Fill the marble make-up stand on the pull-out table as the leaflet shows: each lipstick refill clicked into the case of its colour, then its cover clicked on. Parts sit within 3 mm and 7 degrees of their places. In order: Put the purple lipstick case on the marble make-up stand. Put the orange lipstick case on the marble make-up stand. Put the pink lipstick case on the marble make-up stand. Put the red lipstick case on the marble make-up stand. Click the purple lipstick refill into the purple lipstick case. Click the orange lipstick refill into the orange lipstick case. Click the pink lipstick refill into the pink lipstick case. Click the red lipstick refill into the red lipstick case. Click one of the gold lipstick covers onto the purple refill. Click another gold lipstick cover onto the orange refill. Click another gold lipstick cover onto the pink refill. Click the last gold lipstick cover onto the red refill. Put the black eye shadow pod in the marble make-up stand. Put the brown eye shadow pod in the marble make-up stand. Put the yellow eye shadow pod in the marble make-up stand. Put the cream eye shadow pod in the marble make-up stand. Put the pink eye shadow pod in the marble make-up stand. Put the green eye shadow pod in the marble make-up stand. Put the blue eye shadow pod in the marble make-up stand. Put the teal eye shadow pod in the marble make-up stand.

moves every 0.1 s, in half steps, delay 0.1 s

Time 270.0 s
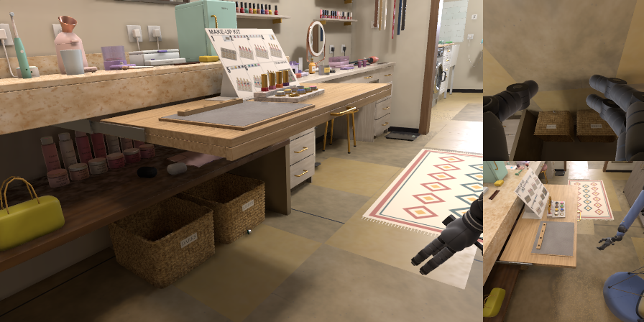C518 R625655460469585543419500442070t500453677i515545678m485545678e730505459

R500534500e503538499
R500532500e503536499
R501534498e503538499
R499536497e500540500
R498536499e503542499
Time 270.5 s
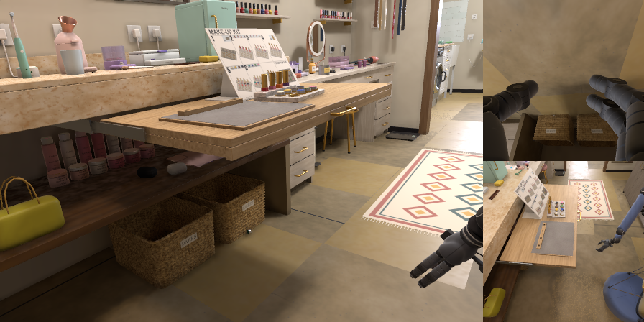C518 R625666460469585543419500442070t500453677i515545678m485545678e730515459

R500540500e503544499
R501540498e503544499
R498540499e500544500
R498538499e500542500
R500538500e503542499
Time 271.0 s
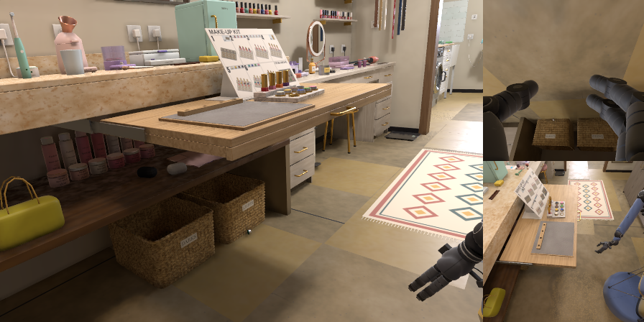C518 R625678460469585543419500442070t500453677i515545678m485545678e730527459

R500536500e503542499
R500538500e500544500
R499544497e500546500
R499540497e501544498
R500532500e503536499
